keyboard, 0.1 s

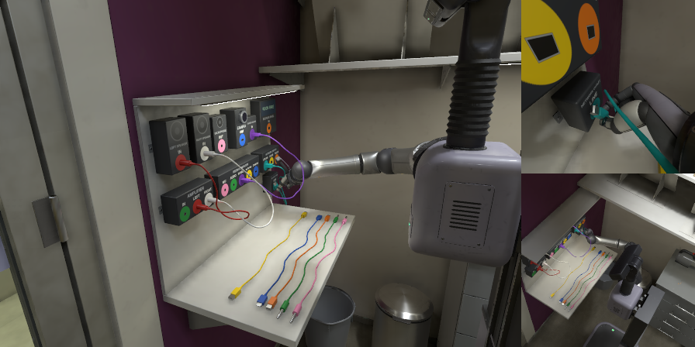R 56 433 1203, -68 66 33, 49 7 87, 1, tips 4 30 103, 14 50 105, 6 38 52, -8 36 47. Base. Camera 534, -1 30 96, 100 4 0

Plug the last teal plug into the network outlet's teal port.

> x1
